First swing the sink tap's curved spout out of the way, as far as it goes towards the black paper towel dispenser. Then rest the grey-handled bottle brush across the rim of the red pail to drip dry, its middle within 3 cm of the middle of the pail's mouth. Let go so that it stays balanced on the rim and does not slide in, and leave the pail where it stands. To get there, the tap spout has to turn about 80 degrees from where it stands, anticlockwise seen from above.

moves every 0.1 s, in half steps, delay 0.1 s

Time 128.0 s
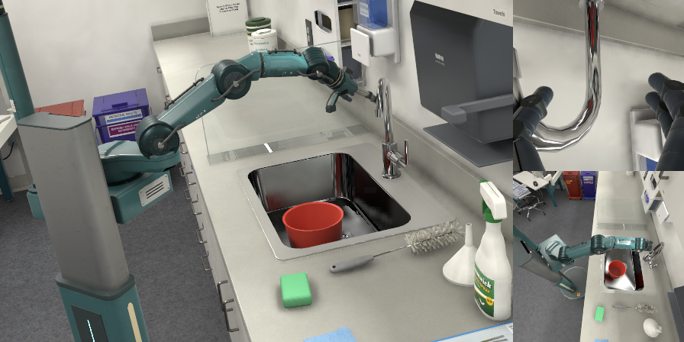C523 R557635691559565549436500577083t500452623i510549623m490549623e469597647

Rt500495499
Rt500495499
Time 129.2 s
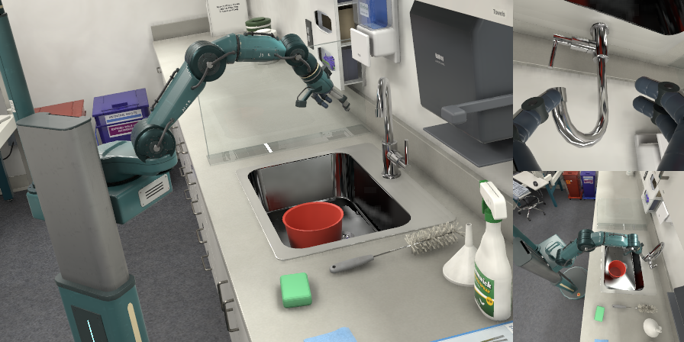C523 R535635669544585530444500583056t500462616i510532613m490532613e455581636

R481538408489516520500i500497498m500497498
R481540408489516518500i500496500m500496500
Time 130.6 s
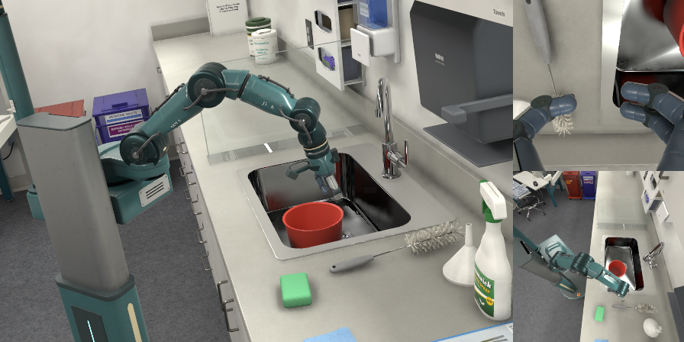C523 R523671599521598506476499597035t500475608i510524609m490524609e460592608

R486560428498506499500
R486556434
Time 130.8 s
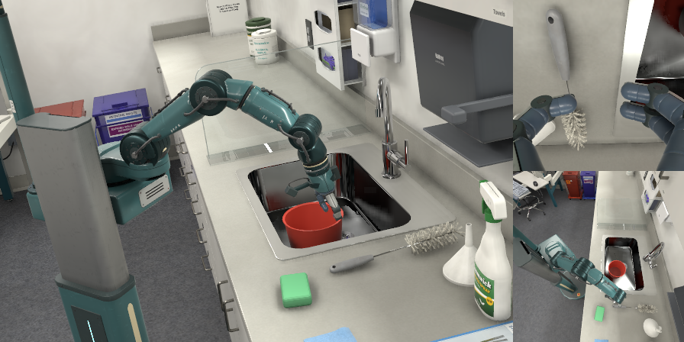C523 R521678591521598505478500598035t500475608i510524609m490524609e461596603

R487548447500502500500e510534470
R491534464500502500500
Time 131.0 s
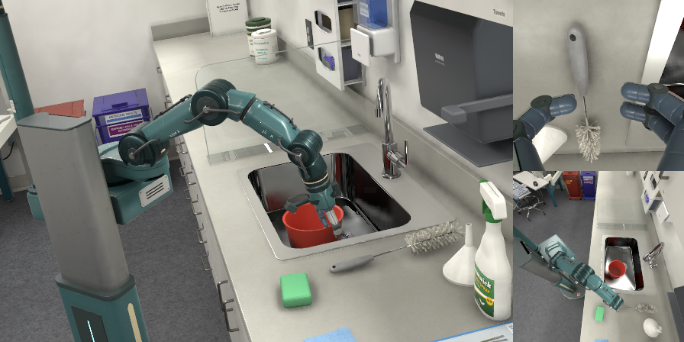C523 R520684583521598505479499598035t500475608i510524609m490524609e462600600

R497518481498502499500
R498506493
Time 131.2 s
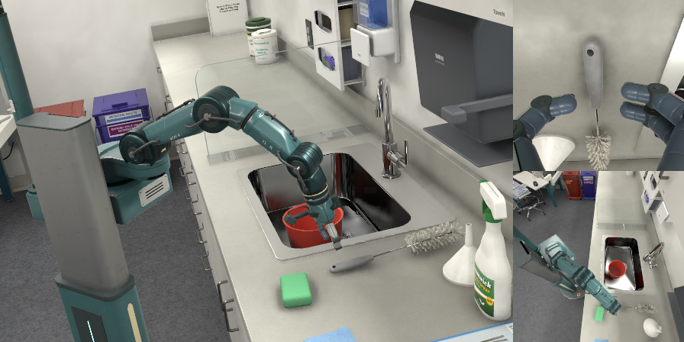C523 R519687580521598505480499598035t500475608i510524609m490524609e462602598

R498500501
hold
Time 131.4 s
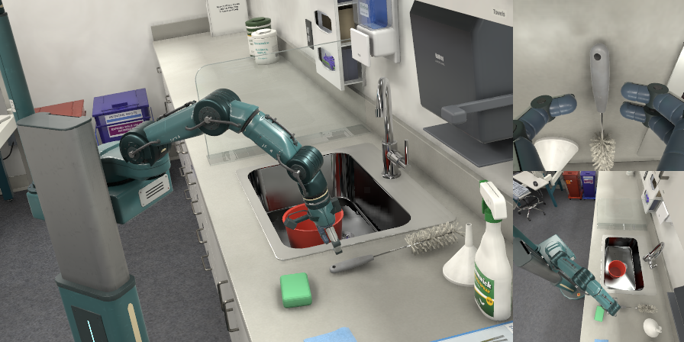C523 R519687579521598504480500598035t500475608i510524609m490524609e462602598

hold
hold
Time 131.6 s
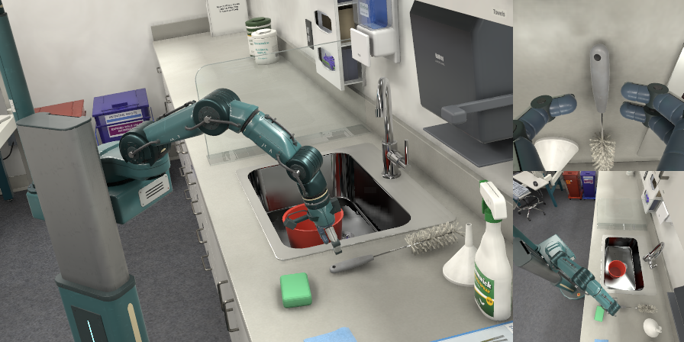C523 R519687579521598504480500598035t500475608i510524609m490524609e462602598

hold
R500498506
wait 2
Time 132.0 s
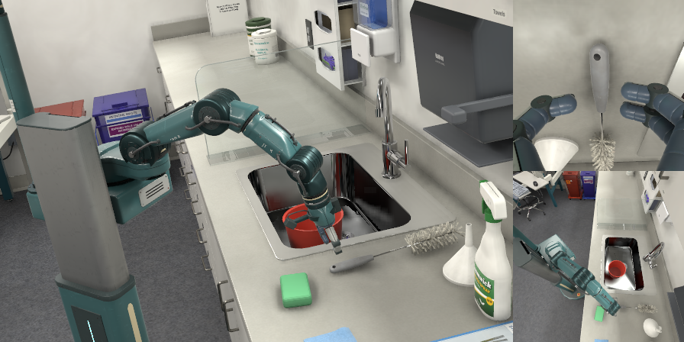C523 R519687580521598504480500598035t500475608i510524609m490524609e463602598

hold
R505512503
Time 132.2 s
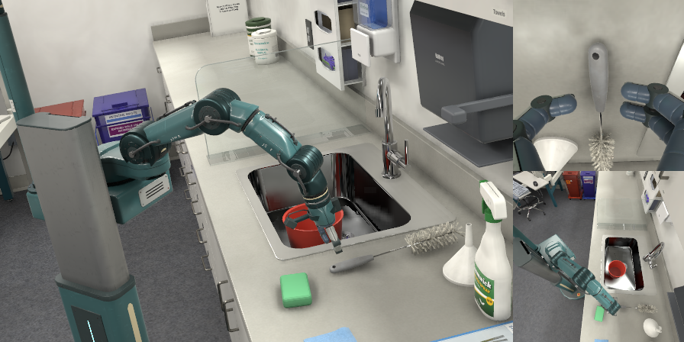C523 R519687580521598504480500598035t500475608i510524609m490524609e463602598

R515526506
R523540506
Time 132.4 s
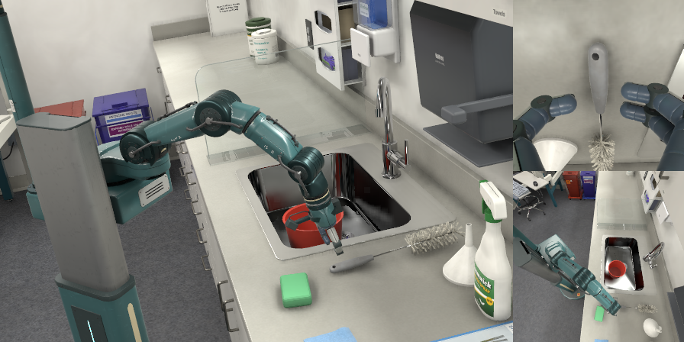C523 R521690580521598504480500598035t500475608i510524609m490524609e464605599

R525548507500502500500
R521546508
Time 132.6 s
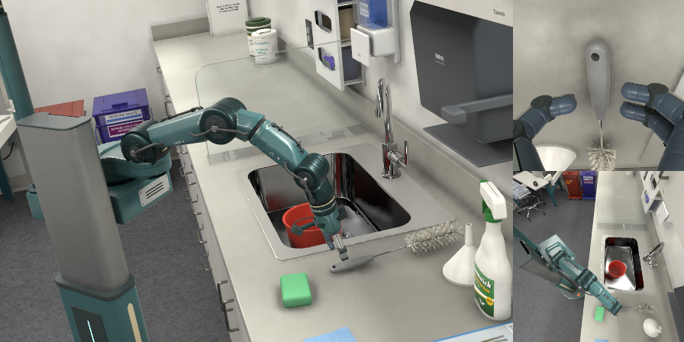C523 R524696581520598505481499598035t500475608i510524609m490524609e467611599

R514538504
R509530504
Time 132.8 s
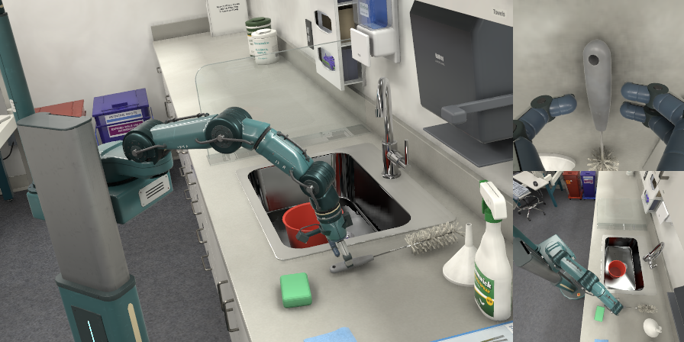C523 R526700581520598505481499598035t500475608i510524609m490524609e468617599

R505524503
R501514502
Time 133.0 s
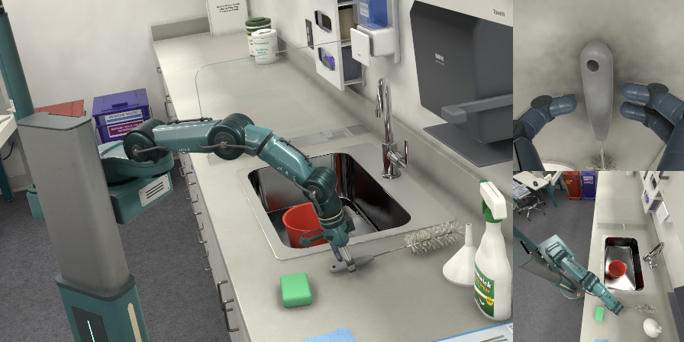C523 R526703581520598504481499598035t500475608i510524609m490524609e469620600

hold
hold
